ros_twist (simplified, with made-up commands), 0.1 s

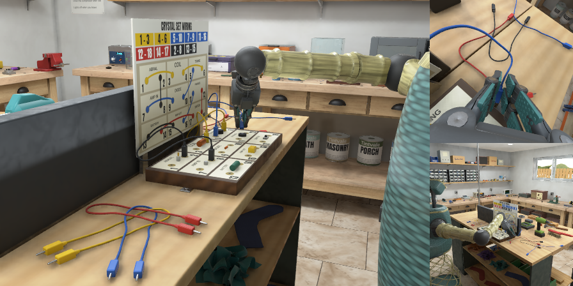R 748 -393 937, 38 -45 -81, -75 -66 0, 11. Base. Camera 51 684 1219, 57 -77 -27, -80 -60 2

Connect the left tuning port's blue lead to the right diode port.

twist: {linear: {x: -0.023, y: 0.030, z: 0.032}, angular: {x: 0.25, y: 0.24, z: 0.00}}
gripper: {position: 0.009}
cmd_vel: {linear: {x: 0.000, y: 0.000}, angular: {z: 0.00}}
